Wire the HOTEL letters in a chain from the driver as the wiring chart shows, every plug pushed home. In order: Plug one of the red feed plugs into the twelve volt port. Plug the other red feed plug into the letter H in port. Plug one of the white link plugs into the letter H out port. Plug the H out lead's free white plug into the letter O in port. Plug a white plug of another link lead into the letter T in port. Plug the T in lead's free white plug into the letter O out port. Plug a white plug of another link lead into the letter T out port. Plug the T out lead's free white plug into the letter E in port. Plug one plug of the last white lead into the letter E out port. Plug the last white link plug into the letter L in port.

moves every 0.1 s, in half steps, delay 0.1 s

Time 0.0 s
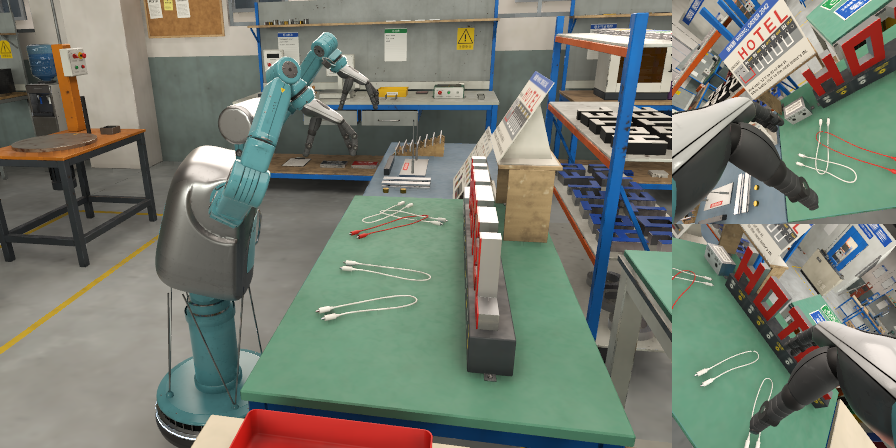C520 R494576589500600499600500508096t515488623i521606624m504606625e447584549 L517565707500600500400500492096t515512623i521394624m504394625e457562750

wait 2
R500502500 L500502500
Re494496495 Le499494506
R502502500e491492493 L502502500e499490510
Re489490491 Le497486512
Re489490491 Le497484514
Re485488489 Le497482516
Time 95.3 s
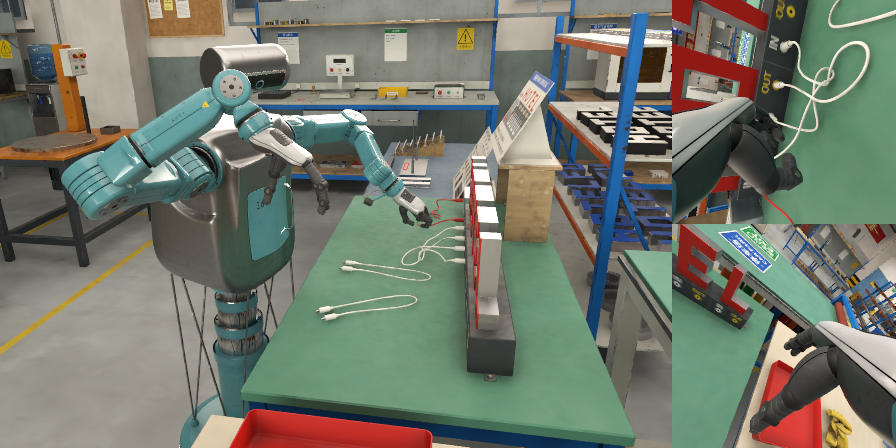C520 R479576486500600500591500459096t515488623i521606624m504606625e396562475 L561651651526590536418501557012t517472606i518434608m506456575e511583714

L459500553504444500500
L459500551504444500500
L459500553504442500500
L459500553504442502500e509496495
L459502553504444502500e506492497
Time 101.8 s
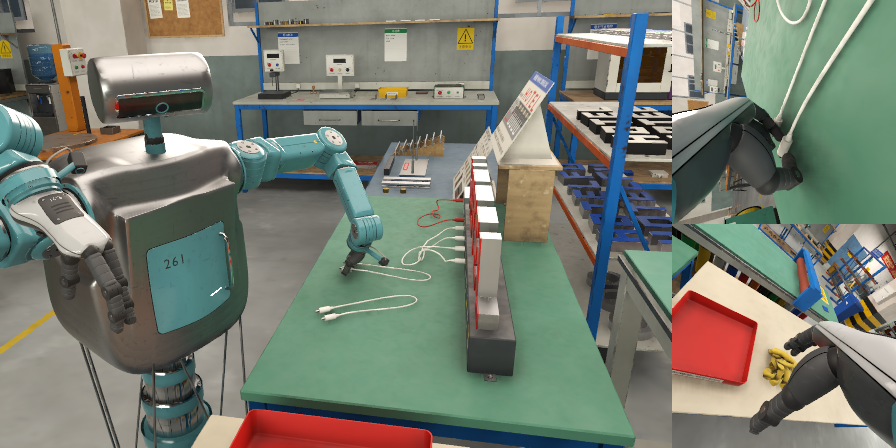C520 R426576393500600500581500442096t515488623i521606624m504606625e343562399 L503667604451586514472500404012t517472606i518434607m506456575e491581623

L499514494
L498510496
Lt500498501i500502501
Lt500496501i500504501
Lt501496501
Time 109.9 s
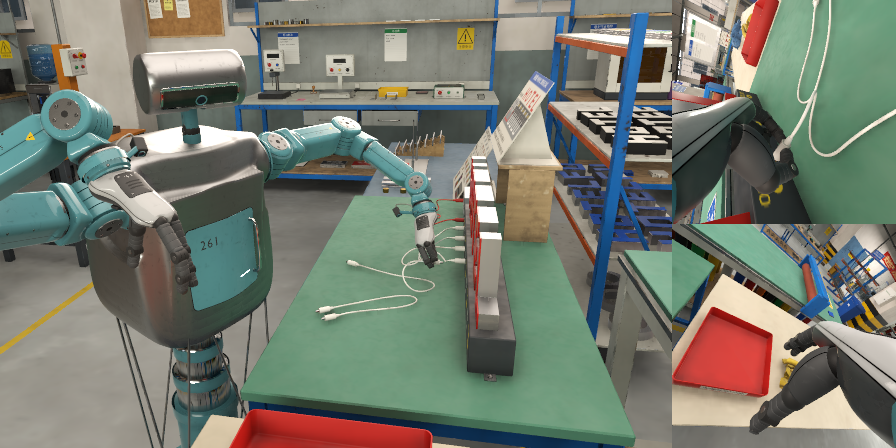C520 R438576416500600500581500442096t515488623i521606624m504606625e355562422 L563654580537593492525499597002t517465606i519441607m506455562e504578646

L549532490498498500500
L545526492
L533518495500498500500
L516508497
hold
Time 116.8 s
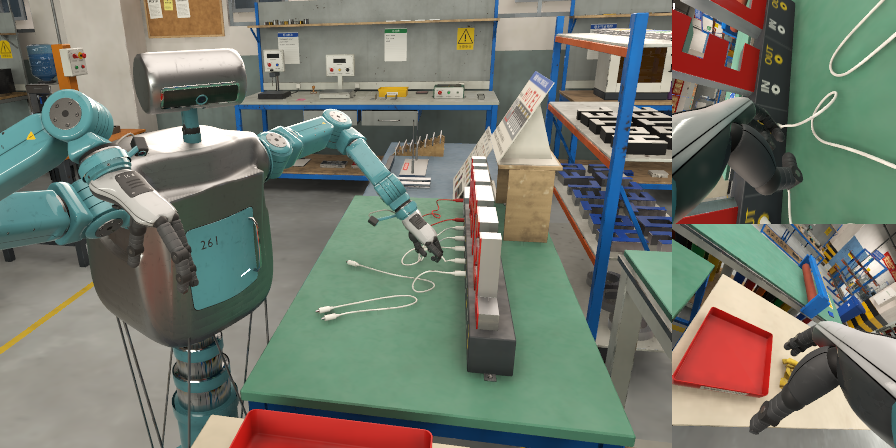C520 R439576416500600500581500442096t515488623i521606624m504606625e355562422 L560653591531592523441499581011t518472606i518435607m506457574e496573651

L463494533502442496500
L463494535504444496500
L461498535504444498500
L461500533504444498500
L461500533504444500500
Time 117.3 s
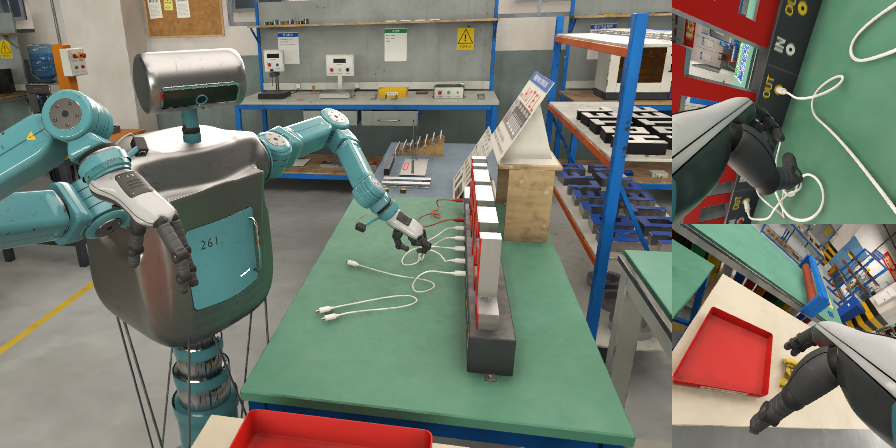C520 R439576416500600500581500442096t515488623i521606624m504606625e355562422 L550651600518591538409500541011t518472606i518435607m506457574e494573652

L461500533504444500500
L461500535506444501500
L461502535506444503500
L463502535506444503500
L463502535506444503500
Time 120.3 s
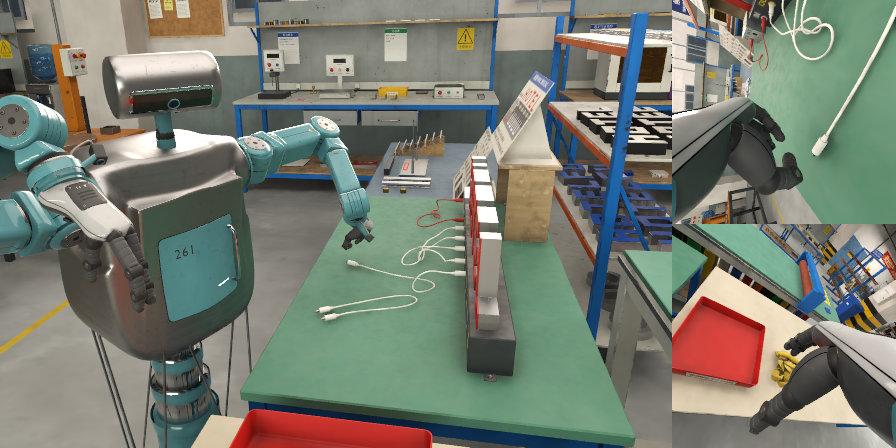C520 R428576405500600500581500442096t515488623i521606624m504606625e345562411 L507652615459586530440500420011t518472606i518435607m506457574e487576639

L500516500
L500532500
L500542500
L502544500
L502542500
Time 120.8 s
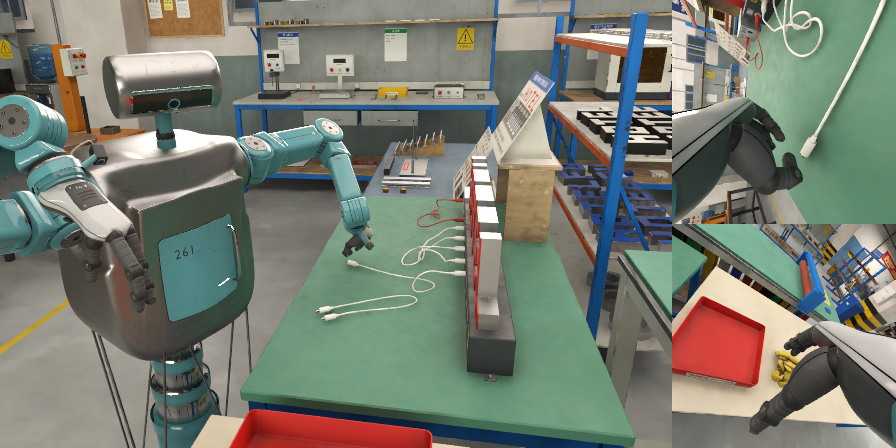C520 R428576405500600500581500442096t515488623i521606624m504606625e345562411 L508659615458586530441500420011t518472606i518435607m506457574e489578638

L500540500
L500534500
L500528500
L500522500
L500516500
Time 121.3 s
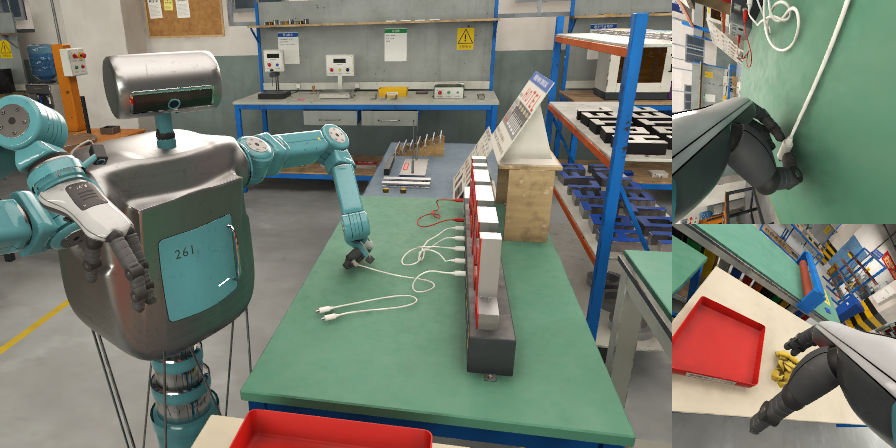C520 R428576405500600500581500442096t515488623i521606624m504606625e345562410 L508668615458586530441500420011t518472606i518435607m506457574e493581635

L500510500500500500500i499500501
Lt500496500i500504501
Lt501496501
hold
Lt501498501i500504502
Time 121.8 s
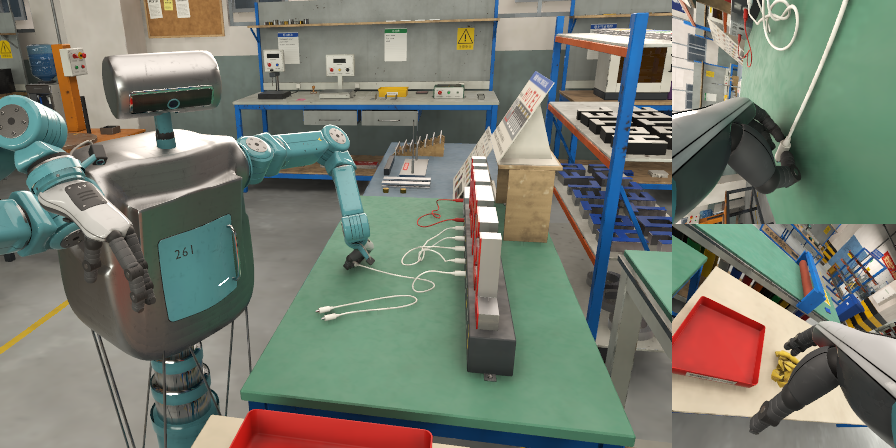C520 R428576405500600500581500442096t515488623i521606624m504606625e345562410 L508669616459586531441501419007t517468606i518437606m506457574e494582634

hold
L498510498t501498500i500504501
Lt501498500i500504501
Lt501498500
Li500502500
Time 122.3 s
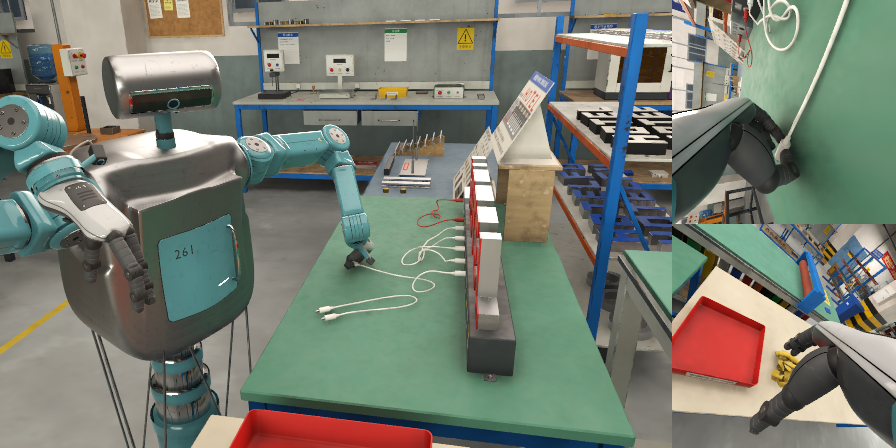C520 R428576405500600500581500442096t515488623i521606624m504606625e345562411 L508668616459586531441501419003t517466606i518440607m506457574e494582634

Lt502492496i502508496m500500498
Lt503485491i503515492m500500497
Lt503483490i503517491m500500497
Li503517491m500500497
Lm500500497
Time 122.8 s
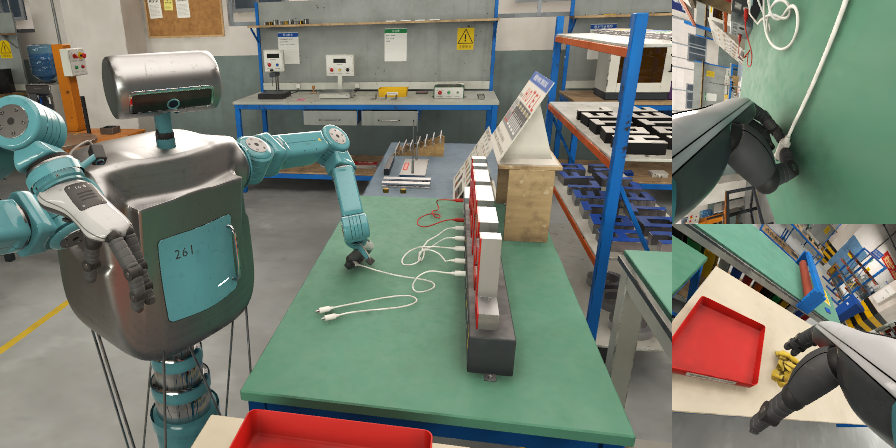C520 R428576405500600500581500442096t515488623i521606624m504606625e345562410 L508669616459586531441501419001t518464605i519440606m506457571e494582634

Lm500500497
Lt503483490m500500497
hold
L500506496498502502500i503518491m500500497
L507496489498508502500
L516482479498518502500i503518490m500500497
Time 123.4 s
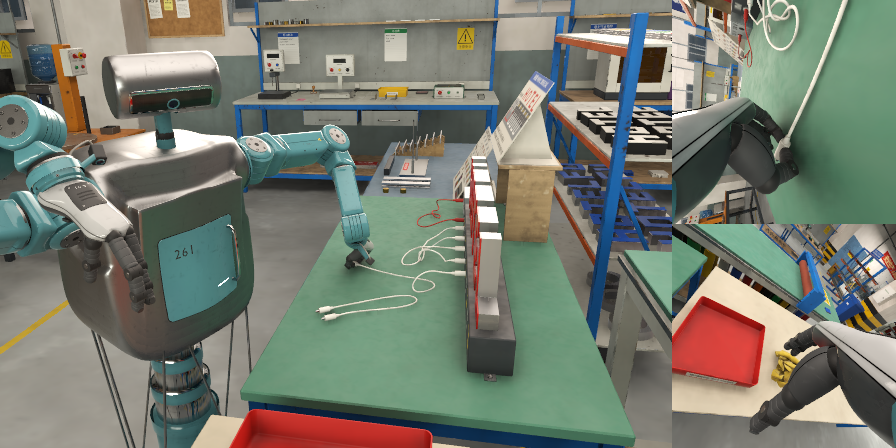C520 R428576405500600500581500442096t515488623i521606624m504606625e345562410 L508668616459586531441501419001t517464605i519440606m506457566e494582634

L525472470500534500500t502482489i503518489m500499498
L529470464500548500500t501485492i502515491m500499498
L532476459498556500500t501489495i501511494m500499498
L534482459498556498500t501493497i501508496m500499498
L536486457496556498500t501490495i501510494m500499499
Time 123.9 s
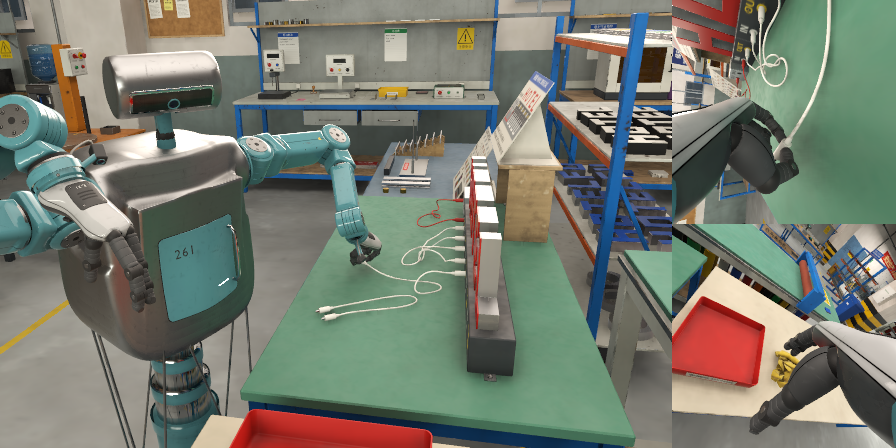C520 R428576405500600500581500442096t515488623i521606624m504606625e345562410 L515663608471586541418499443001t517464606i519441608m506456563e494582634

L536488457496558500500t501492496i502508495
L536488457498558500500t501491495i501509494
L536490459498556500500t501489494i502511493m500500501
L536492459496556500500t502487493i503513492
L538494459496556500500t502485492i503515491
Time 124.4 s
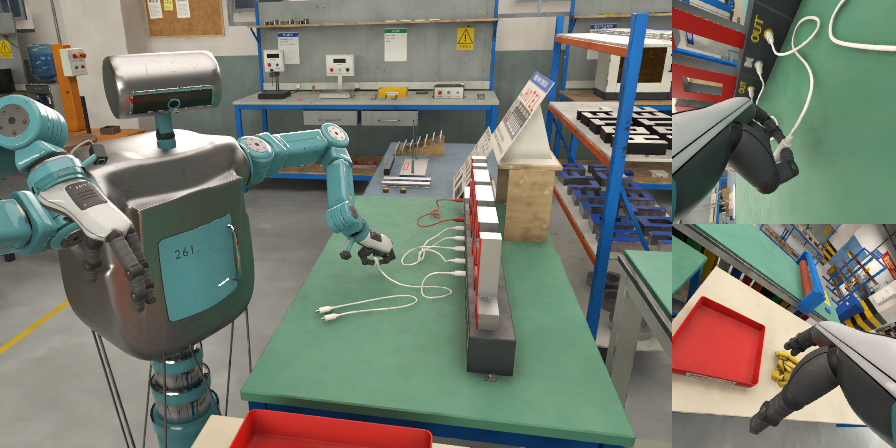C520 R428576405500600500581500442096t515488623i521606624m504606625e345562410 L525659597495587549400499491001t517464606i518441607m506455562e493580635

L538496457496556500500t502483490i503516489
L538496457496556500500t503482489i504518488
L538496457496558500500
L538496459496558502500
L538498459498556502500
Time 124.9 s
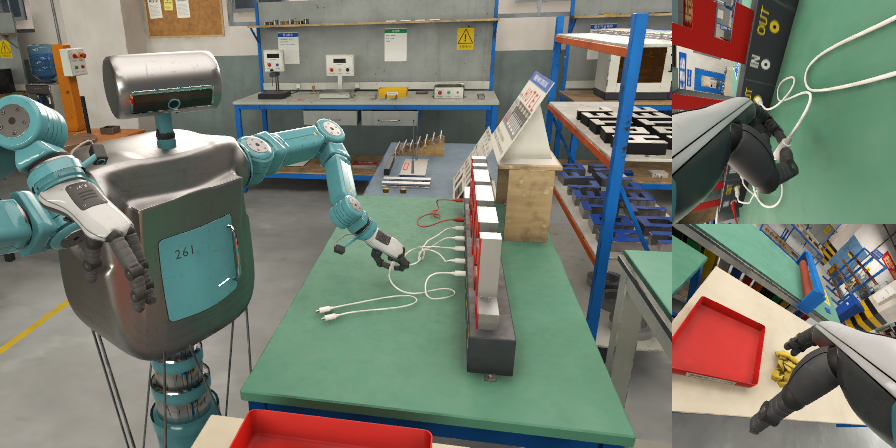C520 R428576405500600500581500442096t515488623i521606624m504606625e345562410 L536658586519588543409499542001t517464606i519441607m506455563e490578637

L540500457498556502500
L540502459498556502500
L540502459496558504500
L540502459498558504500
L540500461498556502500
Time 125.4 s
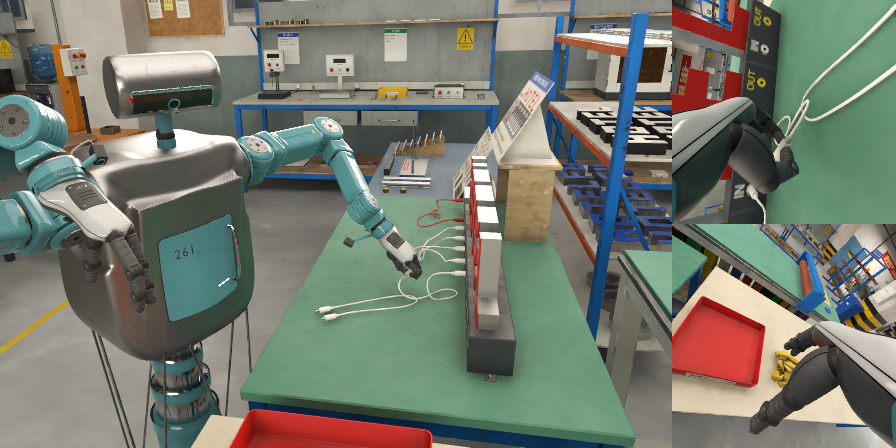C520 R428576405500600500581500442096t515488623i521606624m504606625e345562410 L547658574535590527442498581001t518464606i518441607m506455563e490577637

L535500465498550502500
L533502471498544502500
L531502473498540502500
L530504475500540500500
L530504475500540500500
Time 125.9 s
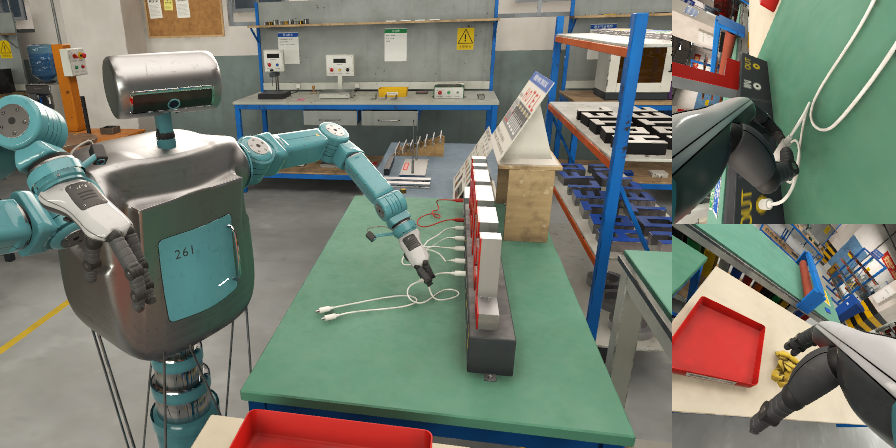C520 R428576405500600500581500442096t515488623i521606624m504606625e345562410 L556659565541591509481499598001t518464606i518441607m506455563e494580634

L530506475500540502500
L533506473500542502500e536522461
L535506473500542502500
L536506475500530500500
L530510483500516500500
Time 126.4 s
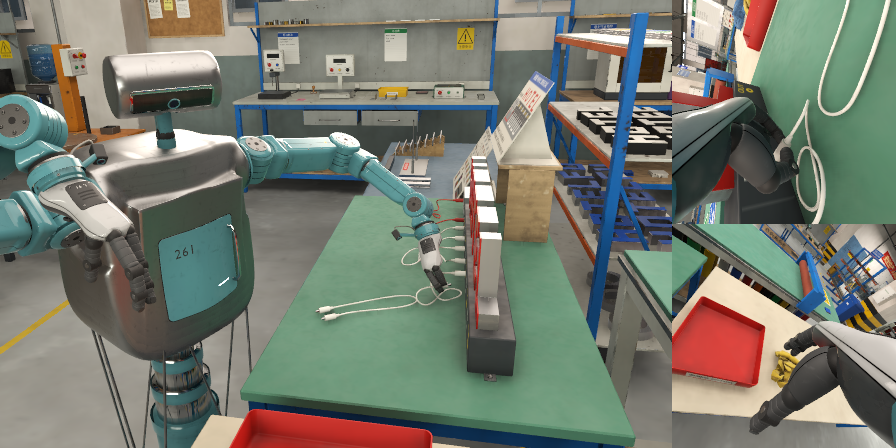C520 R428576405500600500581500442096t515488623i521606624m504606625e345562411 L565660558540591494517499598001t518464606i518441607m506455563e502586625

L519506492t501483490
Lt500487493i503514491m500500499
Lt500491496i502511494
Lt500493497i502509495
hold
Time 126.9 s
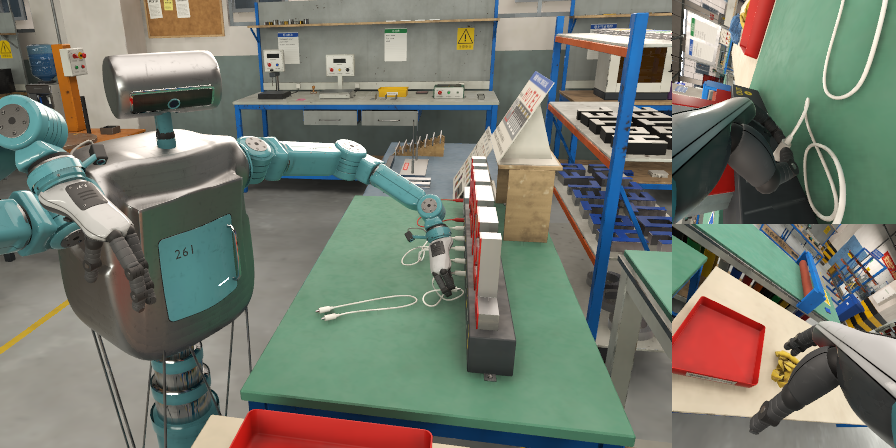C520 R428576405500600500581500442096t515488623i521606624m504606625e345562411 L569661555540591491524499597001t518464606i518441607m506455562e506589620

hold
hold
L502500502
hold
hold
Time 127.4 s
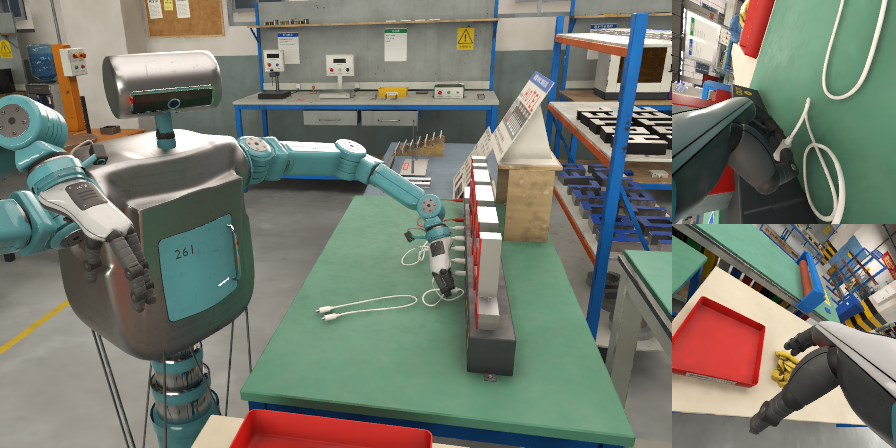C520 R428576405500600500581500442096t515488623i521606624m504606625e345562411 L569661555540591491524499597002t517465606i519441608m506455562e506589620

hold
hold
hold
L504496500499496506500
L506492501501494512500
L510492499501494508500
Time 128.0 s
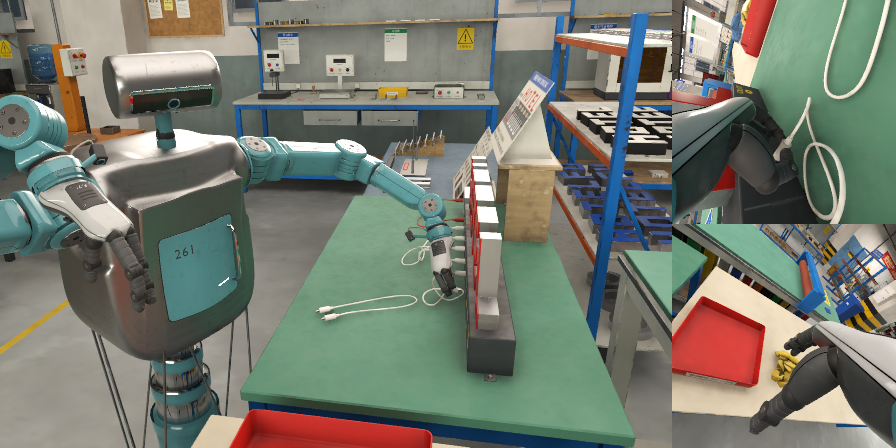C520 R428576405500600500581500442096t515488623i521606624m504606625e345562411 L570661556537592492523500597001t517465606i519441608m506455562e506589620

L512498497
L512500497
L512500497
L510500499
L508500499
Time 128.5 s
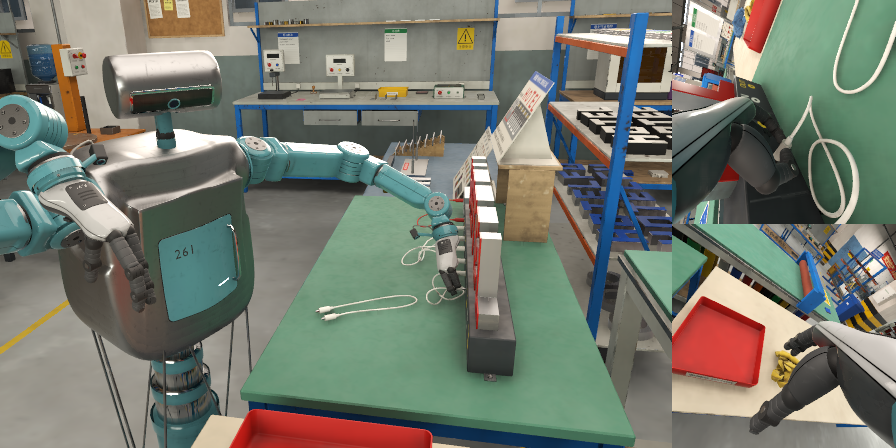C520 R428576405500600500581500442096t515488623i521606624m504606625e345562411 L572661555535593493521500598002t517465606i519441608m506455562e507590617

L508500499500500500500t501491495i501511493m500500501
Lt502488494i502513492
Lt502486493i503514491
Lt502485492i504516489
Lt502483491i504517488
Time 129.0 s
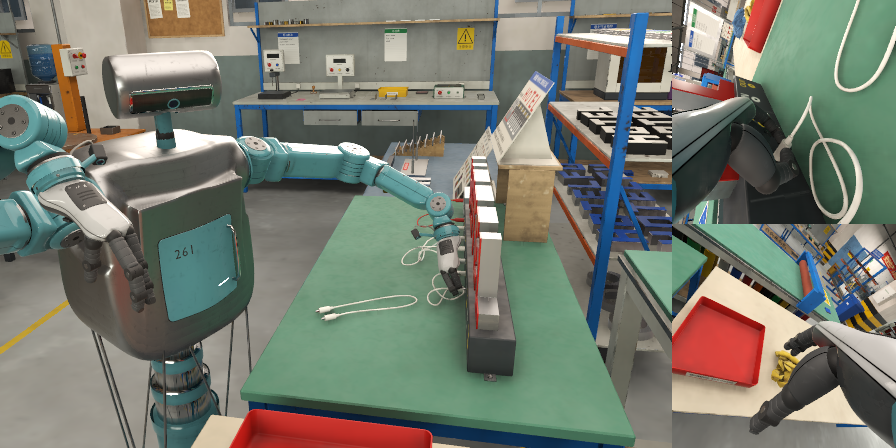C520 R428576405500600500581500442096t515488623i521606624m504606625e345562411 L573661555535593493521500598001t518464606i519441607m506455563e508590616

Lt502482490i504518487
L506498503
L508496501
L512496501
L514496501
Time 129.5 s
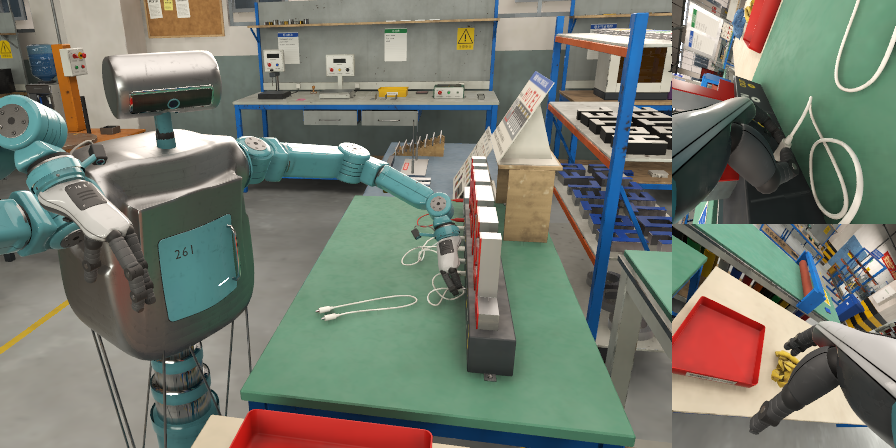C520 R428576405500600500581500442096t515488623i521606624m504606625e345562411 L573661555534594493521500598001t518464606i518441607m506455563e508590616

L516496501
L516496501
L518496502
L520496500
L522496500
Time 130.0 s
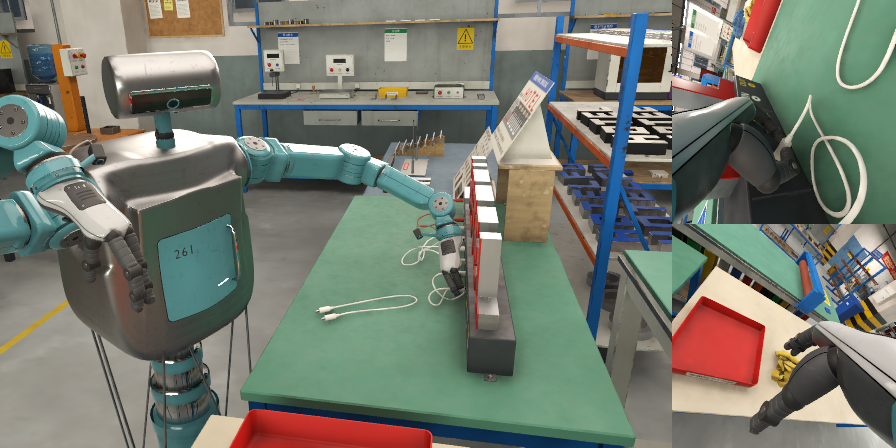C520 R428576405500600500581500442096t515488623i521606624m504606625e345562411 L574661555534594493522500598001t519464605i518441607m506455563e509591615

L518496502
hold
hold
L508498501t500487494i503515491
L504500500t500495498i501505497
L502500500t500501500i499500500
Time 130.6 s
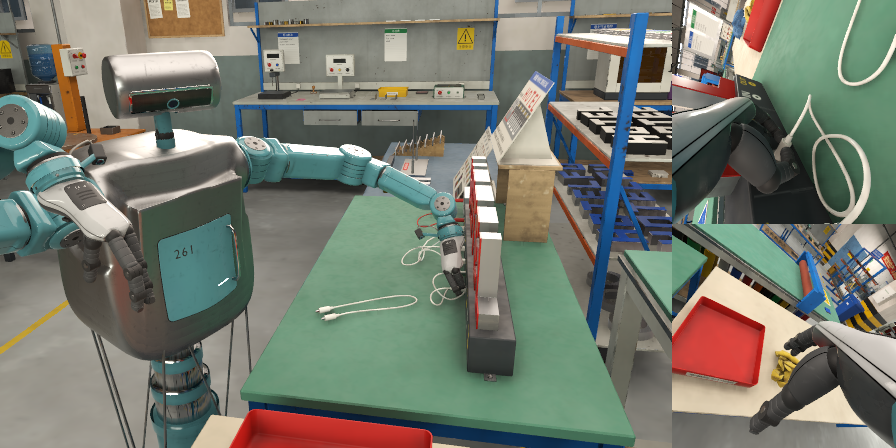C520 R428576405500600500581500442096t515488623i521606624m504606625e345562411 L575661554535594493522500598001t519464605i519441607m506455563e509591614

Lt500501500i499499500
Lt500502500i500498500
Lt500502501i500498500
Lt499505501i499495500m500501502
Lt499506501i499495500m500501505
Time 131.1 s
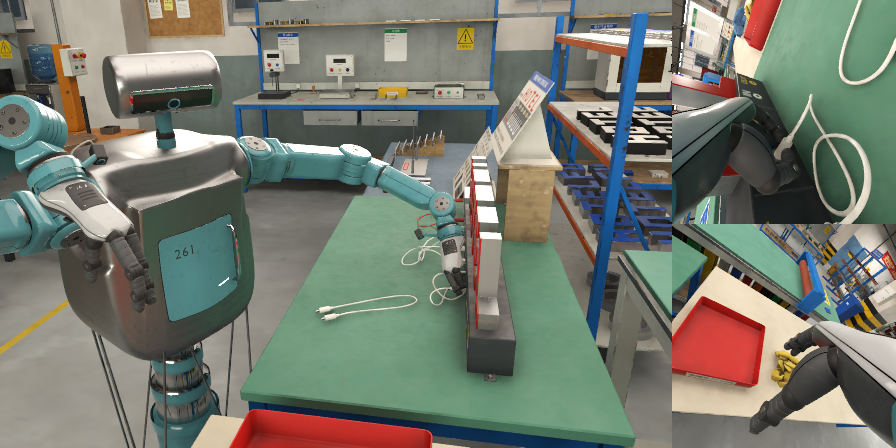C520 R428576405500600500581500442096t515488623i521606624m504606625e345562411 L575661554535593493521500598005t519467606i518439607m506455563e509591615

Lt499504500m500500506
Li500499500m500500506
L492494501500504500500m500500506
L478482500500510500500m500501505
L464474499498524498500
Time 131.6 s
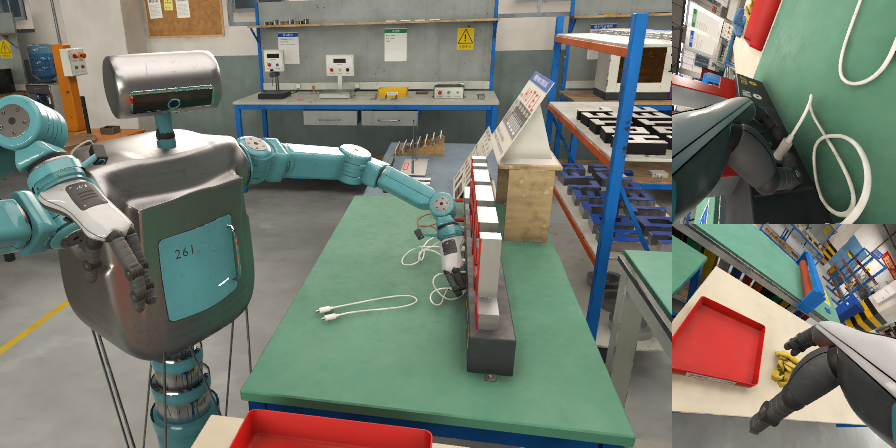C520 R428576405500600500581500442096t515488623i521606624m504606625e345562411 L575660554535593493522500598012t518472607i518434607m506456571e509591615

L452474498498542498500
L444478495498554498500m500500501
L442484493498558498500
L441486491498558498500
L441490489498558498500e505494494
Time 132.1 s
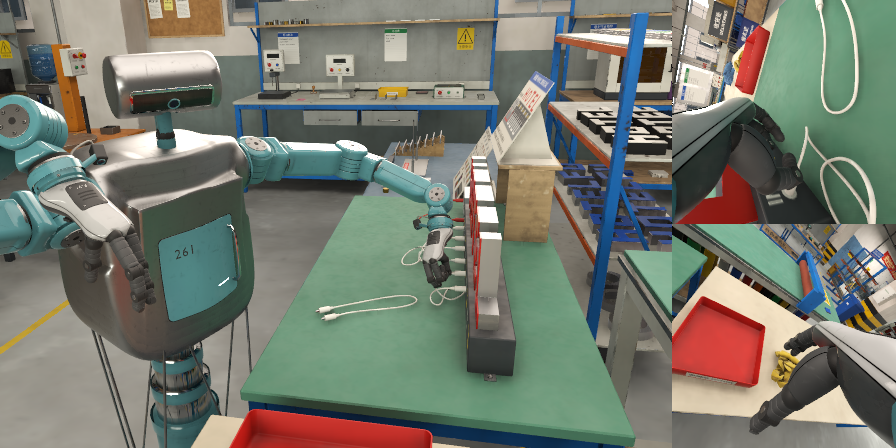C520 R428576405500600500581500442096t515488623i521606624m504606625e345562411 L562654553532592479556500583011t518472606i518434607m506457574e507589619

L441492487496556498500
L441492487496556500500
L439494488498558500500
L441496487498558500500
L441496487496556500500
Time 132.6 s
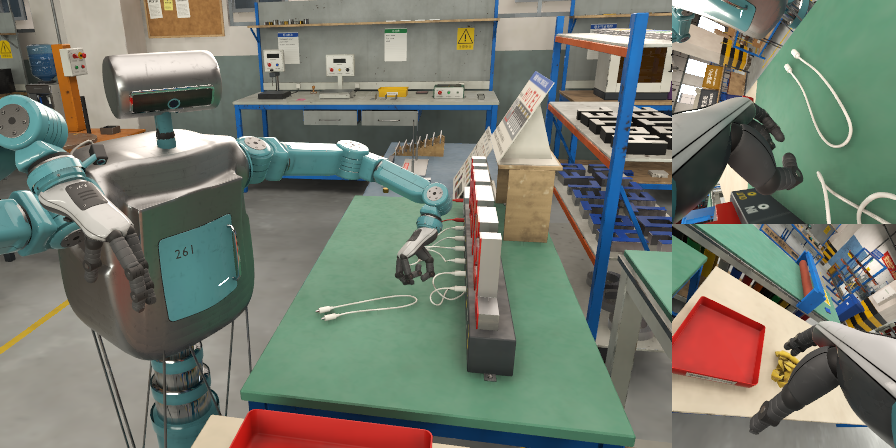C520 R428576405500600500581500442096t515488623i521606624m504606625e345562411 L546652549519591463590500544011t518472606i518434607m506457574e508589617

L441498487496556500500
L441500487496558500500
L441500487498558502500
L441500487498556502500e514502475
L441500487496556502500
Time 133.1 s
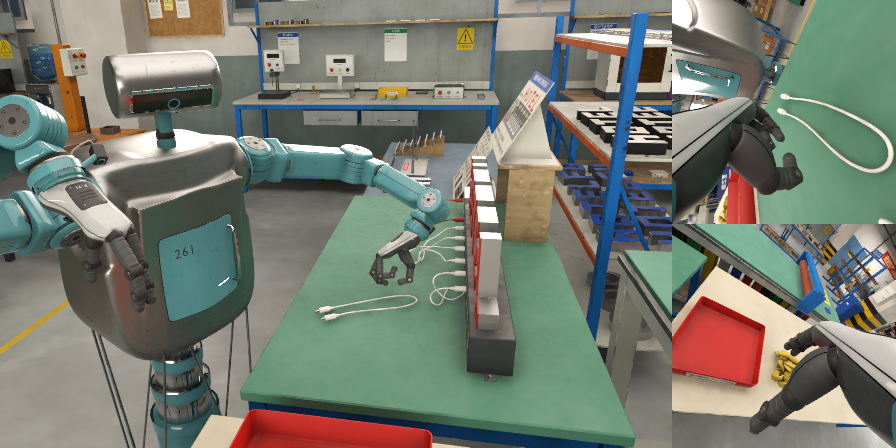C520 R428576405500600500581500442096t515488623i521606624m504606625e345562411 L529651545497589455600500494011t518472606i518434607m506457574e510591612

L441500485496556502500
L441502485498558502500
L441504485498558502500
L441506485498556502500
L441506487498556504500
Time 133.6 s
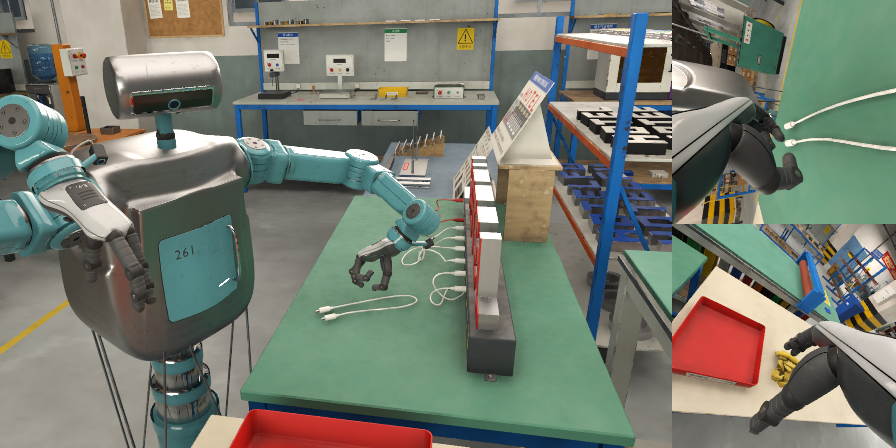C520 R428576405500600500581500442096t515488623i521606624m504606625e345562410 L513651542474588460584500445011t518472606i518434607m506457574e514593605

L441506487498556504500
L443508485498554504500e510512455
L449510487498550504500e510510453
L457512488500540502500
L461516490500524502500
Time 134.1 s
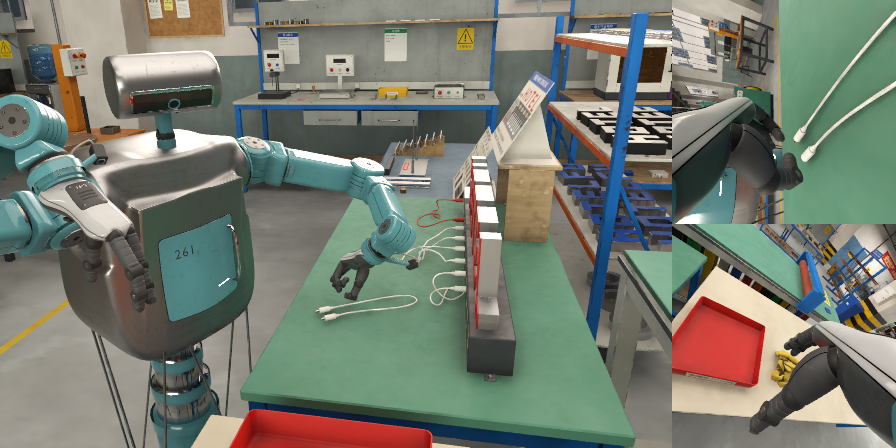C520 R428576405500600500581500442096t515488623i521606624m504606625e345562410 L497653539455586476547500412011t518472606i518434607m506457574e516596594

L470514493500510500500
L486508497500504500500
hold
hold
hold
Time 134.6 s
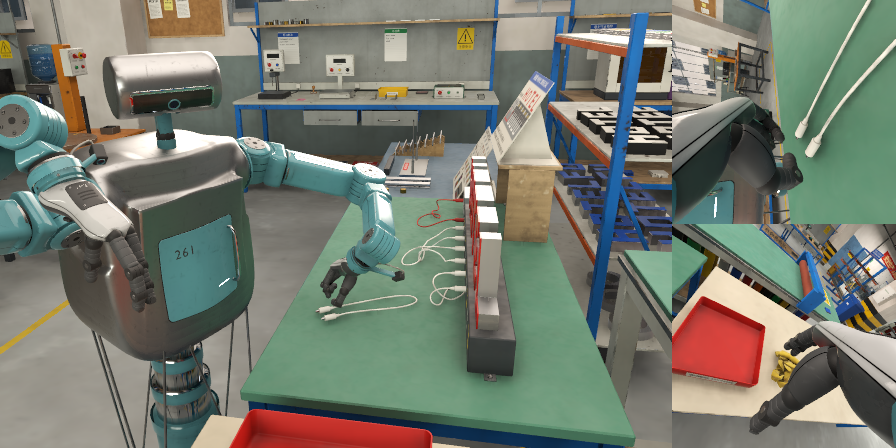C520 R428576405500600500581500442096t515488623i521606624m504606625e345562410 L491656537452586482536500407011t518472606i518434607m506457574e517599589

L500518500500498500500
L500536500
L500544500
L502542498498498500500
L503532494
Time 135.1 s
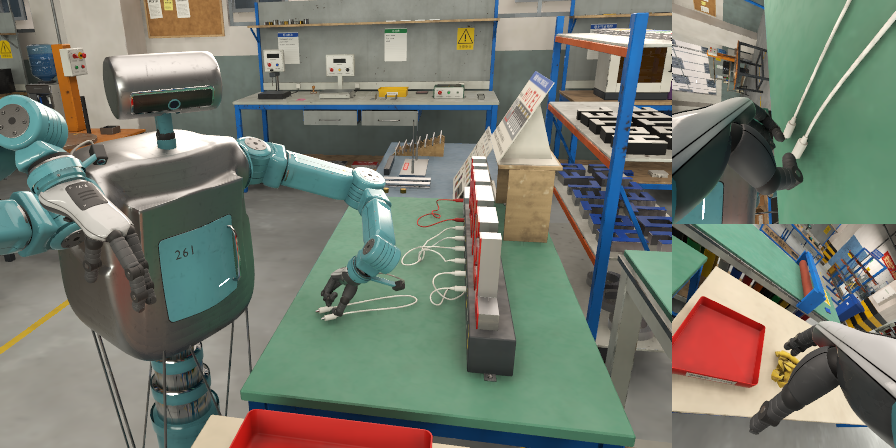C520 R428576405500600500581500442096t515488623i521606624m504606625e345562410 L491663537452586481537500407011t518472606i518434607m506457574e516602589

L505520492
L505514488500500500500
L503512488
L503514492
L502514496
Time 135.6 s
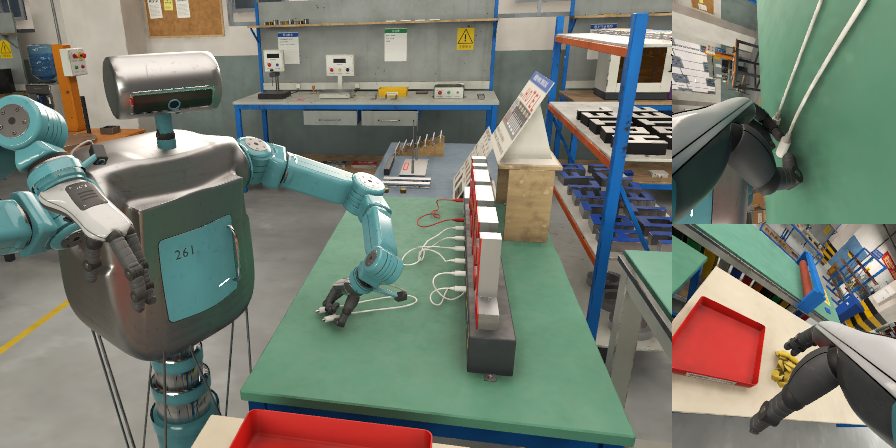C520 R428576405500600500581500442096t515488623i521606624m504606625e345562410 L492668535452586480538500407011t518472606i518434607m506457574e515604586

hold
Lt500498501i500502501
Lt500496501i500504501
hold
Lt501497500i500504501
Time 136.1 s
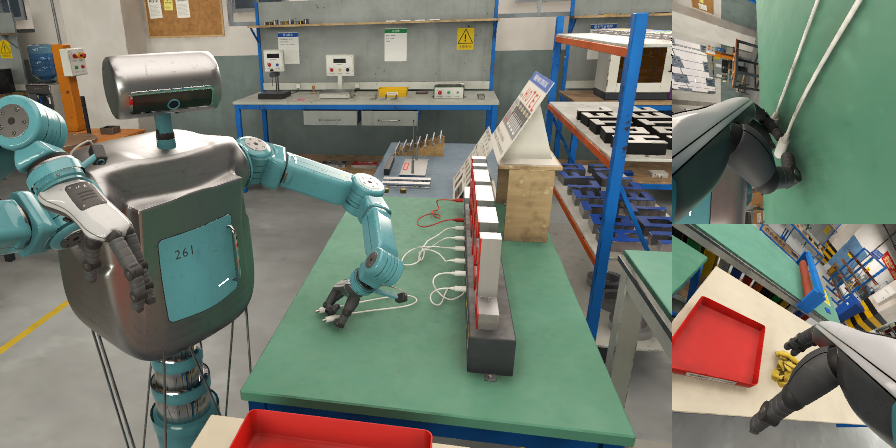C520 R428576405500600500581500442096t515488623i521606624m504606625e345562410 L493668535452586480538500407008t517469606i518435607m506457574e515605585

Lt501498500i500504501
hold
Lt501498500i501504501
hold
Lt500498500i500504501
Lt501499499i500502500
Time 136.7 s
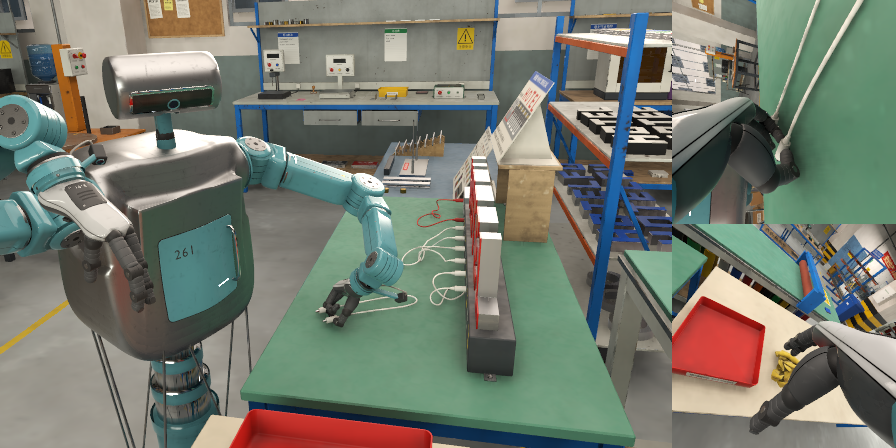C520 R428576405500600500581500442096t515488623i521606624m504606625e345562410 L493668535452586481538500407003t517466606i518439607m506457574e515605585

Lt502491496i502509496m500500497
L500510498t503484491i503515492
Lt502483490i503516491m500500497
Lt502483490i503517491m500500497
Lm500500497
Lt502483490m500500497
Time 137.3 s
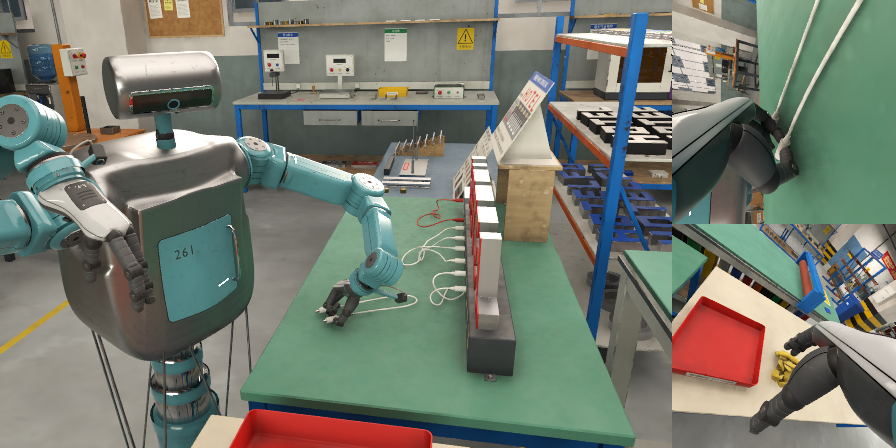C520 R428576405500600500581500442096t515488623i521606624m504606625e345562410 L492669535452586481538500407001t518464605i519440606m506456571e515605585

Lm500500497
hold
L504500498500496500500m500500497
L512486499500490500500
L522472500500476500500i504518490m500500497
